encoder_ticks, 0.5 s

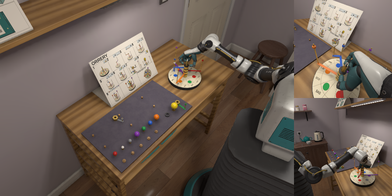R joints 25 42 85 62 -72 4, 543 -418 911, 0 37 -93, 100 0 0, 22, tips 16 21 107, 17 72 108, 7 44 73, -10 40 65, -21 39 58. Torso joints 353. Base. Camera 218 726 1902, 31 -59 -75, -88 -47 0
2334,2529,3013,2748,1224,2092,22,16,21,107,17,72,108,7,44,73,-10,40,65,-21,39,58,353,0,0,2048

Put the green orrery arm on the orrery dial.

2390,2569,3086,2781,1131,2157,22,16,21,107,17,72,107,7,43,74,-10,40,66,-21,39,60,353,0,0,2048
